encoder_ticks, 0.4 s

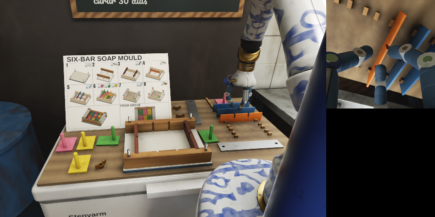R joints -1 38 -17 95 14 49 -16, 546 -98 950, 0 1 -100, 99 -12 0, 26, tips 0 -21 147, 18 10 147, -18 10 146. Torso joints 585. Base. Camera -184 301 1336, 88 -11 -46, -12 -99 1
2042,2484,1857,3128,2211,2608,1870,26,0,-21,147,18,10,147,-18,10,146,585,0,0,2048

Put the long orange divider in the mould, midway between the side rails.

2096,2534,1879,3062,2200,2615,1776,26,0,-21,146,18,11,146,-18,11,147,585,0,0,2048
